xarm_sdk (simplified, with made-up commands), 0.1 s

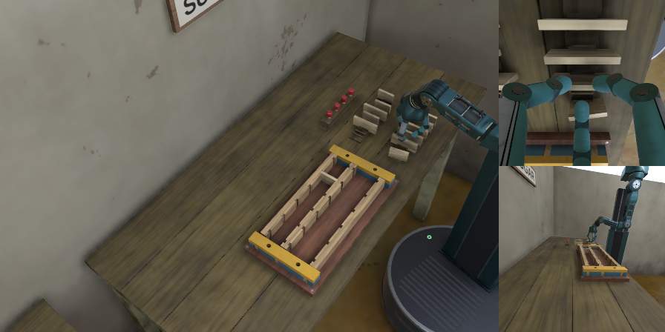R 93 -320 67, 0 0 -100, 28 96 0, 29, tips 0 -23 152, 20 12 152, -20 11 152. Base. Camera 1109 301 1260, -34 -55 -77, -80 60 -7
arm.set_servo_cartesian([93.4, -319.7, 67.5, 179.9, 0.0, 163.8])
arm.set_gripper_position(167)
arm.move_thumb(0.0, -22.8, 152.2)
arm.move_index(20.0, 11.5, 152.2)
arm.move_middle(-19.6, 11.3, 152.2)
base.move(0.0, 0.0, 0.0)

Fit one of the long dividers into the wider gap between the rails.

arm.set_servo_cartesian([93.4, -319.8, 62.9, 179.9, 0.0, 163.8])
arm.set_gripper_position(169)
arm.move_thumb(0.0, -22.6, 152.1)
arm.move_index(20.0, 11.7, 152.2)
arm.move_middle(-19.3, 11.6, 152.2)
base.move(0.1, 0.0, 0.0)
